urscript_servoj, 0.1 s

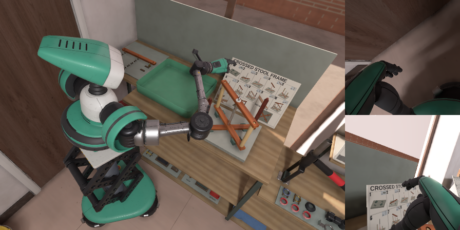R joints 99 40 -80 93 17 -73 100, 716 -182 1144, 71 4 -71, 61 -54 58, 96, tips 15 -12 123, 24 106 124, 6 106 125, -10 40 66, -21 39 59. L joints -9 10 4 25 12 -21 98, -5 334 321, 5 -47 -88, 40 -80 45, 96, tips 15 12 123, 21 -106 124, 4 -106 125, -13 -107 122, -28 -104 102. Torso joints 231. Base. Camera -184 -679 1829, 48 46 -75, 74 -67 6
servoj([1.7214, 0.7002, -1.3965, 1.6254, 0.3034, -1.2813, 1.7411]) # right
rq_move(0) # right
set_thumb([0.015, -0.012, 0.123]) # right
set_index([0.024, 0.106, 0.124]) # right
set_middle([0.006, 0.106, 0.125]) # right
set_ring([-0.010, 0.040, 0.066]) # right
set_little([-0.021, 0.039, 0.059]) # right
servoj([-0.1579, 0.1746, 0.0724, 0.4417, 0.2101, -0.3589, 1.7072]) # left
rq_move(0) # left
set_thumb([0.015, 0.012, 0.123]) # left
set_index([0.021, -0.106, 0.124]) # left
set_middle([0.004, -0.106, 0.125]) # left
set_ring([-0.013, -0.107, 0.122]) # left
set_little([-0.028, -0.104, 0.102]) # left
set_torso([0.231])
set_base([0.000, 0.000, 0.0000])

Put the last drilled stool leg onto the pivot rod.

servoj([1.7214, 0.6972, -1.3971, 1.6222, 0.3031, -1.2813, 1.7407]) # right
set_thumb([0.016, -0.012, 0.123]) # right
servoj([-0.1543, 0.1752, 0.0719, 0.4358, 0.2134, -0.3573, 1.7036]) # left
set_base([0.001, 0.001, 0.0032])
